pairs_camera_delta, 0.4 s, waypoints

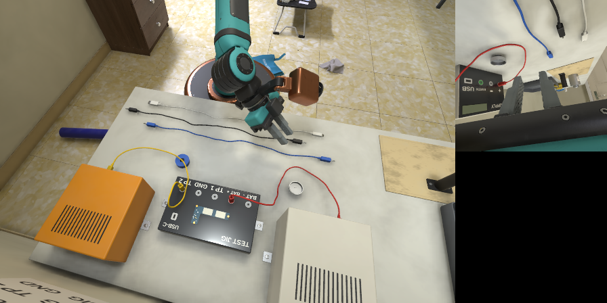R 159 -44 602, 65 66 38, 50 -75 43, 26. Camera 607, -1 -49 -87

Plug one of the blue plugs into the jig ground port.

position x=+105 y=+23 z=+9 rotation rx=-0.6 ry=-6.8 rz=-14.5
